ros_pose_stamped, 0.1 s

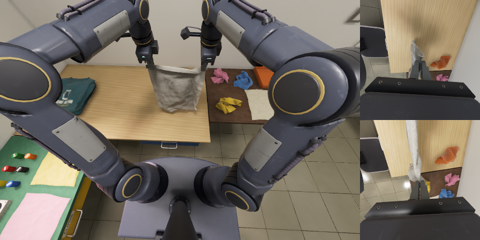R 512 -76 1192, 21 0 -98, 98 1 21, 3. L 510 154 1192, 21 0 -98, 98 1 21, 6. Base. Head 3 60. Camera 39 4 1544, 49 3 -87, 5 -100 0
right_pose: {position: {x: 0.5122, y: -0.0755, z: 1.1916}, orientation: {x: 0.701, y: 0.706, z: 0.074, w: 0.072}}
right_gripper: {position: 0.0031}
left_pose: {position: {x: 0.5104, y: 0.1545, z: 1.1918}, orientation: {x: 0.699, y: 0.707, z: 0.074, w: 0.075}}
left_gripper: {position: 0.0061}
base: {forward: 0.0000, left: 0.0000, turn_left: 0.000}
head: {pan: 0.051, tilt: 1.052}

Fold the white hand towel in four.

right_pose: {position: {x: 0.5124, y: -0.0757, z: 1.1917}, orientation: {x: 0.701, y: 0.706, z: 0.074, w: 0.073}}
right_gripper: {position: 0.0015}
left_pose: {position: {x: 0.5104, y: 0.1546, z: 1.1918}, orientation: {x: 0.699, y: 0.707, z: 0.075, w: 0.075}}
left_gripper: {position: 0.0073}
base: {forward: 0.0000, left: -0.0001, turn_left: 0.000}
head: {pan: 0.054, tilt: 1.052}
